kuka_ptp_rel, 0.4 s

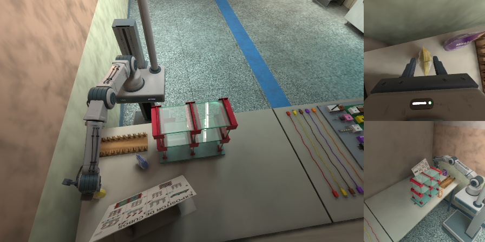R joints 3 67 0 46 -27 69 99, 758 -135 959, -1 -43 -90, -100 3 0, 46. Torso joints 595. Base. Camera 907 322 1825, -53 1 -85, 4 100 -1

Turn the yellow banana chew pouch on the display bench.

PTP_REL {A1 -0.05, A2 0.65, A3 -0.15, A4 0.00, A5 0.03, A6 -0.61, A7 0.26}
